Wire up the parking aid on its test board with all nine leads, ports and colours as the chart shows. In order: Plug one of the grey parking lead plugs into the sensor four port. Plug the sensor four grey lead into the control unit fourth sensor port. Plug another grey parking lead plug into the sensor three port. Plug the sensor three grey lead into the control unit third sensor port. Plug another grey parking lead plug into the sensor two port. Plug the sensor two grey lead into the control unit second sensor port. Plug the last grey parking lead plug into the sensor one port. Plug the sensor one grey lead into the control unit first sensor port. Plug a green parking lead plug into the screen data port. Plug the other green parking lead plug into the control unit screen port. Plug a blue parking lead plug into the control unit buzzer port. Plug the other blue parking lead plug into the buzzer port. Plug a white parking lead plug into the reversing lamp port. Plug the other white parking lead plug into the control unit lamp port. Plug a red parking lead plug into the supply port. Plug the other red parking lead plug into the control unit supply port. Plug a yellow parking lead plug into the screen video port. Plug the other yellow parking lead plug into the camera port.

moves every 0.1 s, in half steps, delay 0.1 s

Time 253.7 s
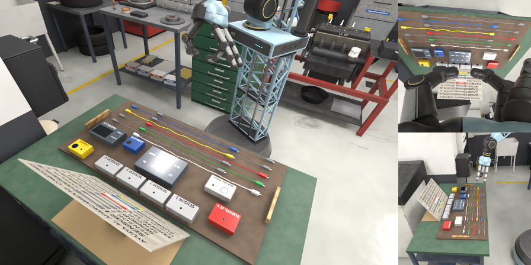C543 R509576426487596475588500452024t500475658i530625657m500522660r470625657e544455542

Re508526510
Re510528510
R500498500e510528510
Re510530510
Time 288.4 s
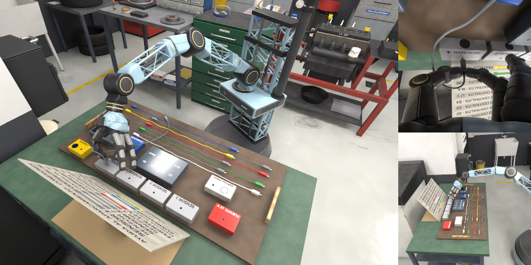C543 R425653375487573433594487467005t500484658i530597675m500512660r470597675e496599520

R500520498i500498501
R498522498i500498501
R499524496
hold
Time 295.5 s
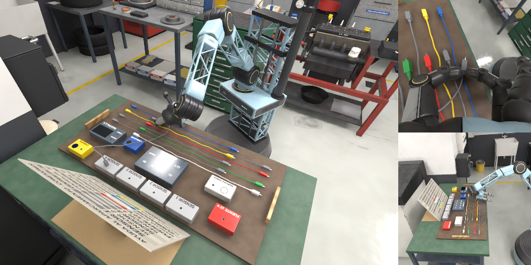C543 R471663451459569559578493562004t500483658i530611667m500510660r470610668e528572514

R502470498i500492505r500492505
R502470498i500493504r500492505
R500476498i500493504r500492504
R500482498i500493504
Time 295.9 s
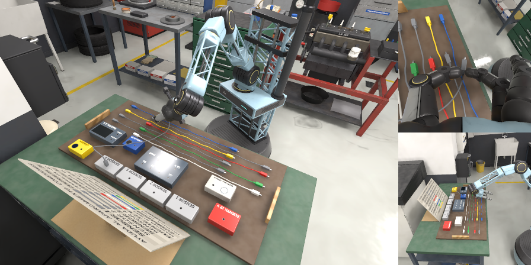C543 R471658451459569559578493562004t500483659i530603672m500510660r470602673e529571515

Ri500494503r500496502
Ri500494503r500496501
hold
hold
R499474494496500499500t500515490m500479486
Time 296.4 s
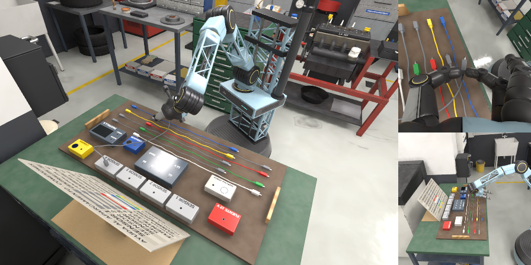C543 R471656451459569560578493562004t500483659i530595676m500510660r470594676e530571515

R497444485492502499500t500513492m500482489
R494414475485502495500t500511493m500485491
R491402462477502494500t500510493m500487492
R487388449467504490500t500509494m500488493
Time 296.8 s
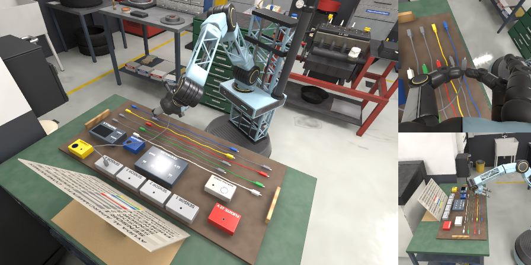C543 R470644446461575554579496561004t500483659i530594676m500510660r470594676e532568517

R485386436457506488500m500489494
R481408425448508485500t500508495m500490494
R478436419442508482500e469510517
R477468415439508479500m500490495
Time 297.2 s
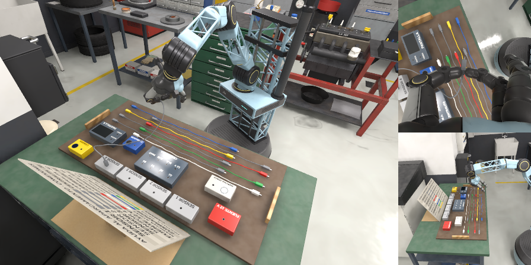C543 R468623432471591529582508557004t500483658i530594676m500510661r470594676e529568519

R477490415437510477500t500507495m500491495
R478506415437510475500
R478516417437510475500
R477528415438510473500
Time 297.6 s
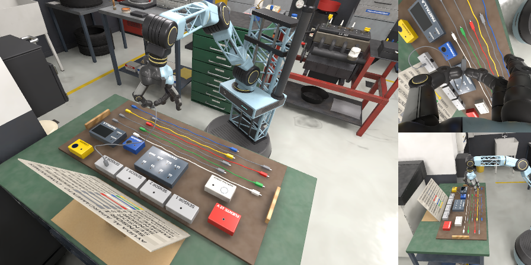C543 R464622413488599490588515545004t500483658i530594676m500510661r470594676e520571525

R478540415438510471500t500507496
R477566411438510469500
R477580411440508469500
R480586419452506475500
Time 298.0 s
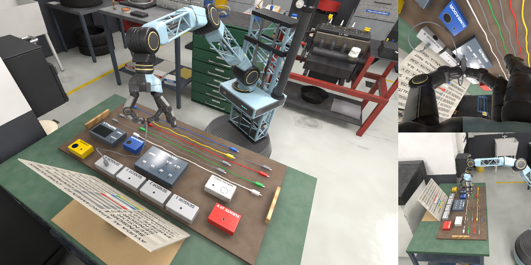C543 R460631394504587452594513532004t500483658i530594676m500511661r470594676e507579531

R484582432463504481500
R493566450476502488500
R493552468485502491500
R499532484
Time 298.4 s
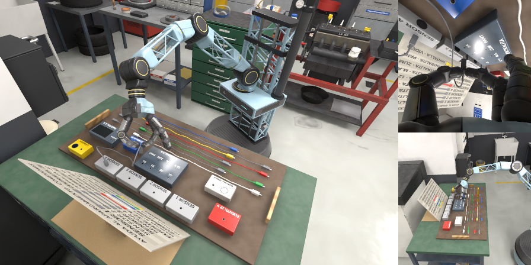C543 R457644382512575435596508527004t500483658i530594676m500511661r470594676e498588532

R499514494496500499500
hold
hold
hold
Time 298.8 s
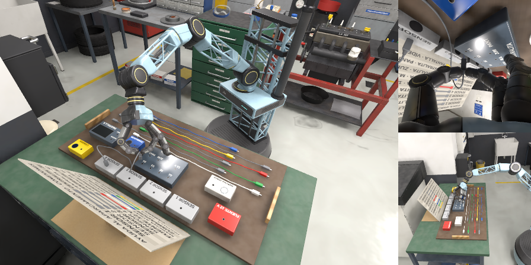C543 R456648380513572432596508527004t500483658i530594676m500511661r470594676e496590532

hold
hold
Ri500507497r500507497
hold
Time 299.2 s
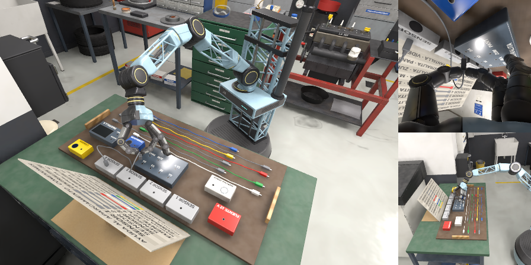C543 R456648380513572432596508527004t500483658i530594676m500511661r470594676e496590532

Ri500507497r500507497
Ri500507496r500507496
Ri500507496r500507496
Ri500506496r500506496
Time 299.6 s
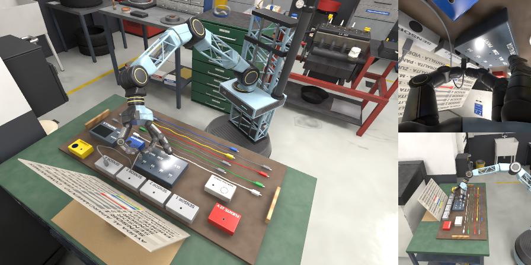C543 R456648380513572432596508527004t500483658i530604672m500511661r470604671e496590532

Ri500506496r500506496
Ri500506496r500506496
hold
hold
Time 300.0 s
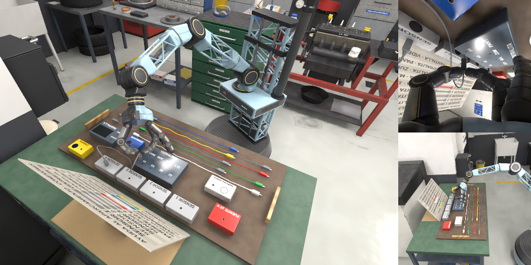C543 R456648380513572432596508527004t500483658i530611668m500511661r470610667e496590532

hold
hold
hold
hold
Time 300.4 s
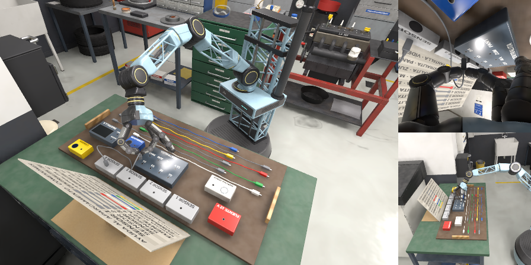C543 R456648380513572432596508527004t500484658i530613666m500511661r470612666e496590532

hold
hold
hold
hold
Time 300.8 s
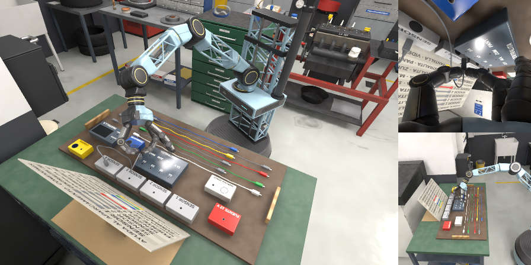C543 R456648380513572432596508527004t500484658i530613666m500510661r470612666e496590532

hold
hold
hold
hold
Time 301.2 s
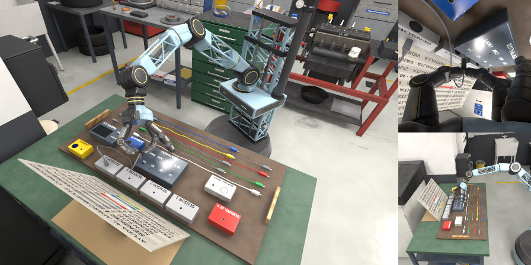C543 R456648380513572432596508527004t500484658i530613666m500510661r470612666e496590532

hold
hold
hold
hold
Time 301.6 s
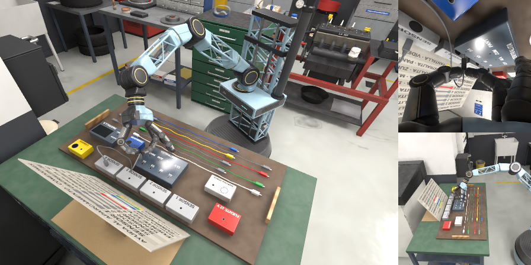C543 R456648380513572432596508527003t500484658i530613666m500510661r470612666e496590532

hold
hold
hold
hold
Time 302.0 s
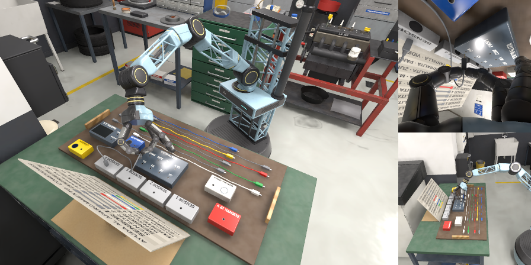C543 R456648380513572432596508527003t500484658i530613666m500510661r470612666e496590532

hold
hold
hold
hold
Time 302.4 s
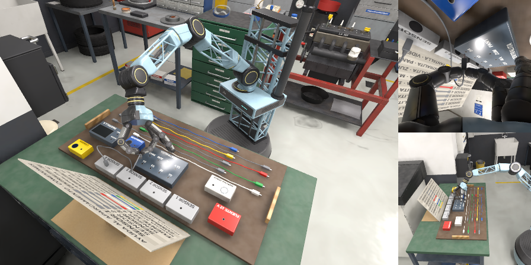C543 R456648380513572432596508527003t500484658i530613666m500510661r470612666e496590532

hold
Ri500506496r500506496
hold
Ri500506495r500506496
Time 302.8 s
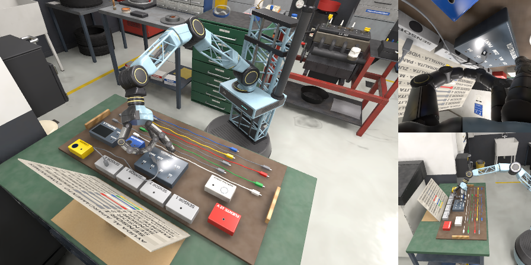C543 R456648380513572432596508527000t500487656i530616664m500506658r470616664e496590532

Ri500505496r500505496
Ri500505496r500505496
Ri500505496r500504496
R504498501502500500500t500498502i500502498m500507502r500504497
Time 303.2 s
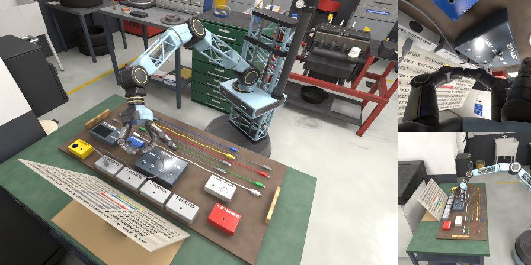C543 R456648380513572432596508527000t500487656i530623658m500506658r470622659e496590532

R515494505514500502500t500495502m500510502
R531488510530500505500t500491502i500501499m500512501
R545486510543502508500t500490501m500511501e552484434
R549492511552502507500i500503497e558498415
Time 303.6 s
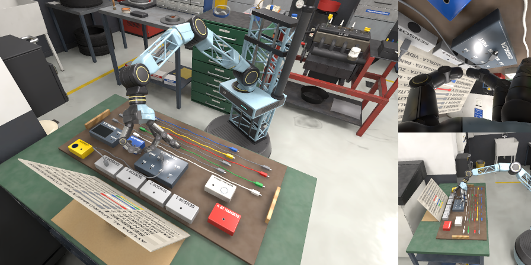C543 R460647381512581442596506528012t500481658i530623659m500517660r470625656e502587525

R547500512555504508500m500504500
R551504511555504510500
R547514512545502508500
R537524511532502506500
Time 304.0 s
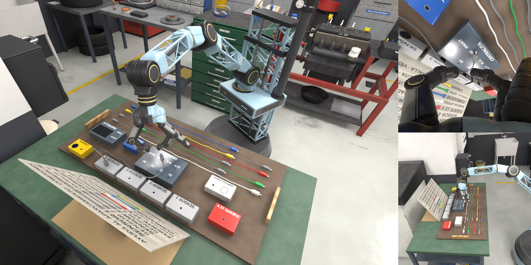C543 R470647384506596474596501527023t500476658i530622659m500522660r470625656e513590507

R519520507518502503500
hold
R502500500504500501500
hold
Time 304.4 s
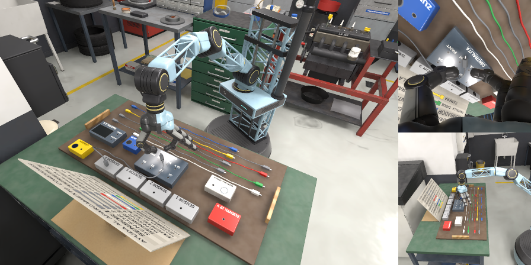C543 R474650386504599484596500527023t500476658i530622659m500522660r470625656e516591503

hold
hold
hold
hold
R502514502
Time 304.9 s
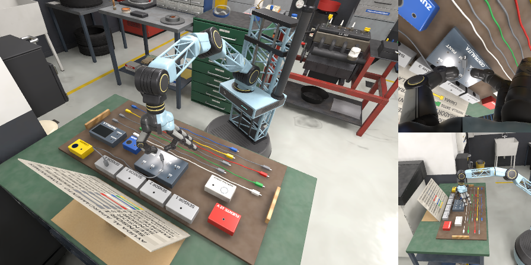C543 R474650386504599485596500527023t500476658i530622659m500522660r470625656e516592502

R502528502
R502536502
R502534500
R502530500
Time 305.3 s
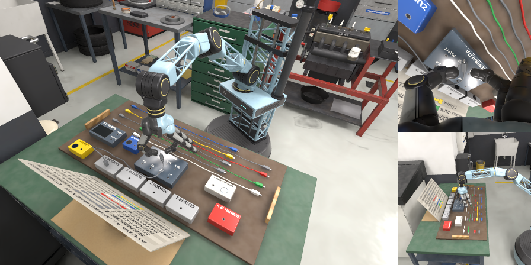C543 R474656386504599485596500527023t500476658i530622659m500522660r470625656e515591504

R500524500
R500514500
R500506500
hold
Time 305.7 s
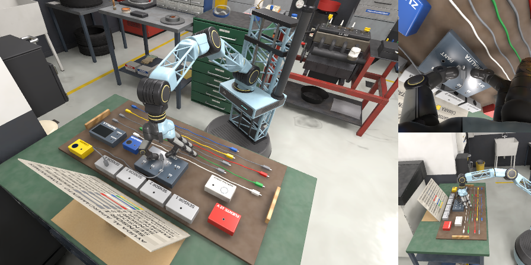C543 R474660386504599485596500527023t500476658i530622659m500522660r470625657e514592504

hold
hold
hold
R500504500m500500501
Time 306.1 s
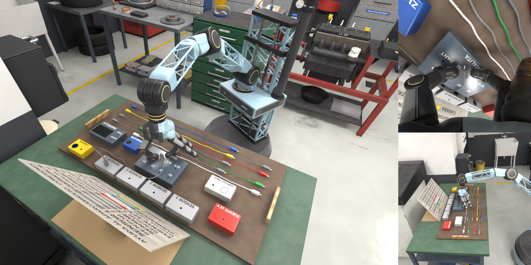C543 R474660386504599485596500527023t500476658i530622659m500522660r470625657e514592504

Rt500499501
R500506500
Rm500501501
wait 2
Rt500503501i500502498m500497501
Rt500505500m500496500
Rm500495500
Rt500504500m500496500
R500504500m500496501
Rt500498500m500500501
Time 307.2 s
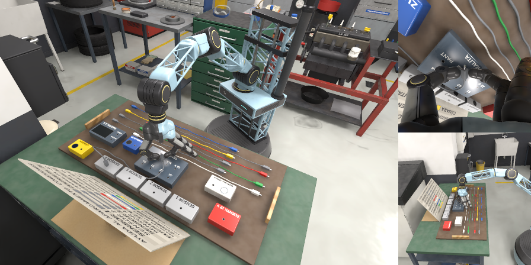C543 R474660386504599485596500527014t500480657i530621660m500517659r470625657e514592504

Rt500500499i500502498m500496498r500498502
Rt500503498i500498502m500493496r500494505
Rt500505497i500494505m500491495r500491507
Rt500504498i500492506m500492496r500492506
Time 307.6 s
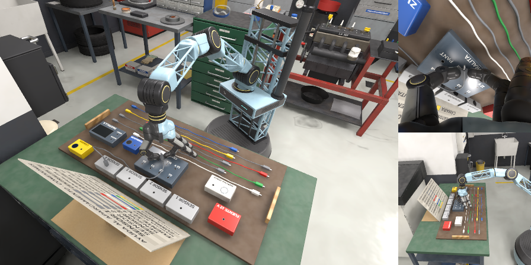C543 R475661386504599485596500527012t500480656i530620661m500515658r470623659e514592504

Rt500505499i500492506m500492498r500492506
Ri500494504r500492505
R500500500t500505499i500494504m500492497r500492505
R500496500t500506499i500494504m500491496r500492505
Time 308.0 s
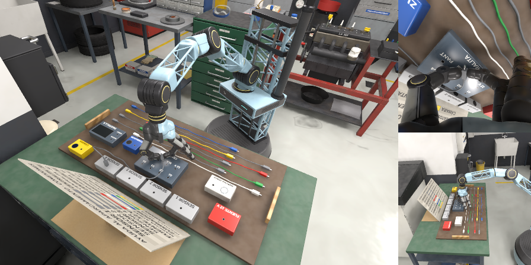C543 R475661386504599485596500527008t500482656i530610669m500513659r470610668e514592504

R498496502502492502500i500494504r500492505
R495496505508478503500i500496502m500490495r500492505
R493496507511464504500i500498501m500489494r500492504
R490496508515456507500
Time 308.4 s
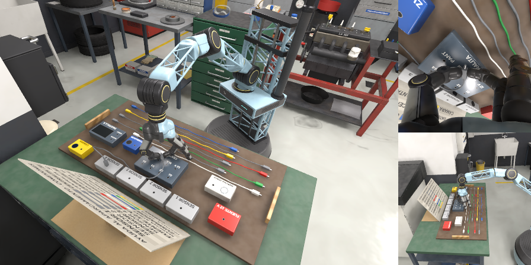C543 R474660387504599489593500536008t500483657i530603673m500514660r470601674e514595501

R488494510516450511500t500506498i500497501m500488494r500496502
R488496510518444513500
R486498510518442513500
R486500512515442517500i500496502r500498501
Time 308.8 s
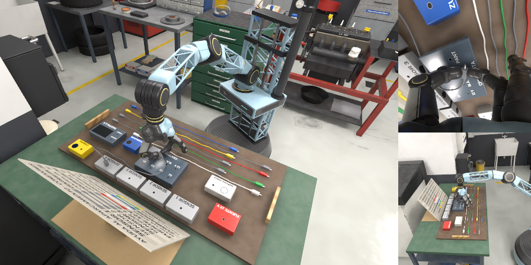C543 R471659389499600500573501568007t500483657i530600674m500514660r470596676e516600495

R488500510513450517500i500495502
R493498507508464512500
R495500503505478507500
R497500504503482507500
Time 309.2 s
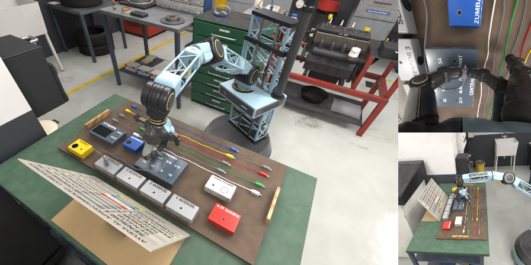C543 R469659391489599506548500588007t500483657i530595676m500514660r470595677e518598495

R497500504505482507500e483506513
R497500504505482507500t500503499i500499501m500492496e462522520
R495504503503484507500t500504498m500491494e454528520
R497500504501488504500t500505498i500499500m500489494e460526519
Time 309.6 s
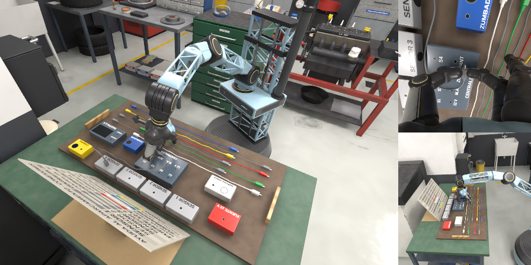C543 R468659391483598507536500593007t500483657i530595676m500514660r470595677e512601498

R498500502501488504500m500488493e461532515
R500504500501488504500e456546510
R500502500501488504500e452558508
R495498503501492504500e460554507
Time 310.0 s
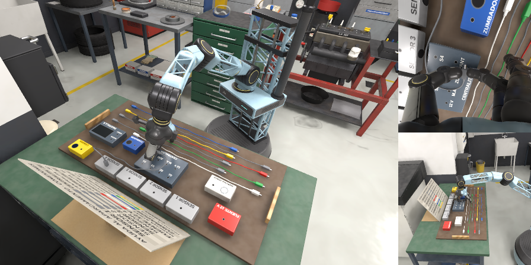C543 R468659392479598506528500596007t500483657i530594676m500513660r470595677e504609500

R495498503500496502500
hold
Rm500490494
Rt500503499m500493496r500499500
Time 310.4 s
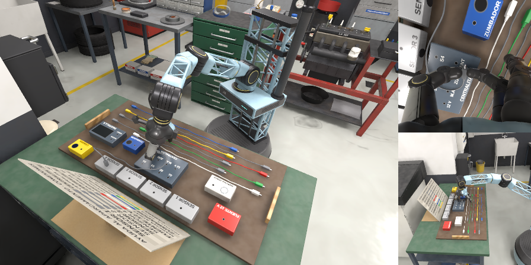C543 R467659392478597505525500597007t500483657i530594676m500513660r470595677e501613501

Rt500502500i500501500m500495497r500500499
Ri500502499r500502499
Ri500502499r500503499
Ri500502499
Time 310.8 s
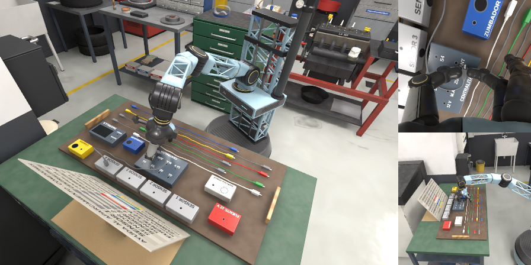C543 R467659392478597505525500597008t500482658i530595676m500514660r470595676e501613501

R502498500496508499500
R506496499492520497500
R511494498487534494500t500503498m500494496e490504510
R513494496481546491500t500504498i500499501m500493496r500499500e485502516
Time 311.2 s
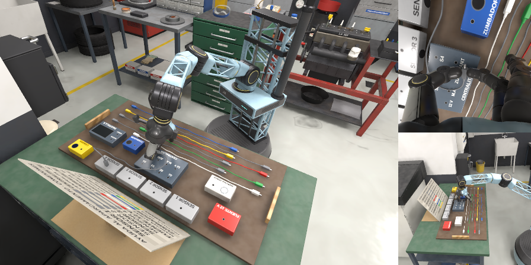C543 R468658392480598504534503594008t500482658i530597675m500514660r470597676e500613502

R513494498480556488500m500491495e482502521
R517490497478564486500t500505498i500498501r500499500
R517492495480566484500t500506497m500489494
R517492495480568484500
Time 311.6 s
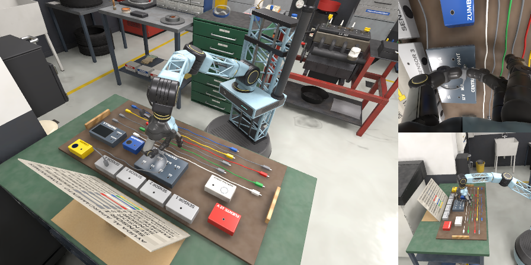C543 R471657391488599496570511571008t500482658i530595676m500513660r470595676e497612506

R519492493482568485500r500499501e486498520
R519492493485568483500t500507497m500488494
R517494493487568481500
R516494493487568481500
